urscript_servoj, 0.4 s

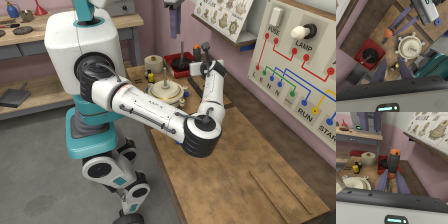R joints 75 53 -82 110 -61 29 -45, 486 -5 170, 22 90 -39, 97 -22 4, 27. L joints 125 26 -95 92 122 -98 26, 415 89 288, 1 -1 -100, -67 -75 0, 40. Torso joints 361. Base. Camera 68 -761 649, 25 70 -67, 94 -35 -2
servoj([1.3084, 0.9191, -1.4264, 1.9206, -1.0664, 0.5084, -0.7887]) # right
rq_move(201) # right
servoj([2.1845, 0.4471, -1.6606, 1.6137, 2.1279, -1.7151, 0.4551]) # left
rq_move(176) # left
set_torso([0.361])
set_base([0.000, 0.000, 0.0000])

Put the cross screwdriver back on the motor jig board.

servoj([1.5811, 0.7716, -1.6235, 1.8242, -1.2342, 0.7072, -0.5294]) # right
rq_move(255) # right
servoj([2.1405, 0.6809, -1.6168, 1.8973, 2.0934, -1.7214, 0.2116]) # left
set_base([0.000, 0.000, 0.0003])
